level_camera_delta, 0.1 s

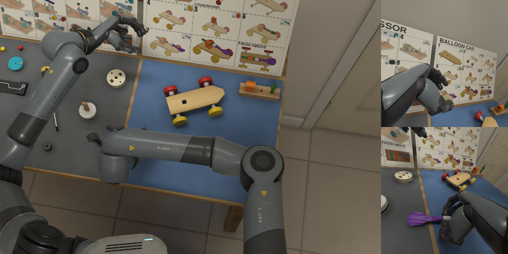R -160 1280 441, -27 94 21, 78 8 63, 0, tips 17 33 107, 25 56 108, 6 44 66, -13 41 59. L -141 1137 689, 80 59 -11, -15 2 -99, 37, tips 17 -20 123, 26 -74 125, 6 -74 125, -13 -40 67. Camera 1289, 0 93 36, 100 0 0

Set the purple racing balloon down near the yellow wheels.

R513486495500517500499t501504499i500495498m500500498r500501498 L500500500500500500501t500500500i500500500m500500500r500500500
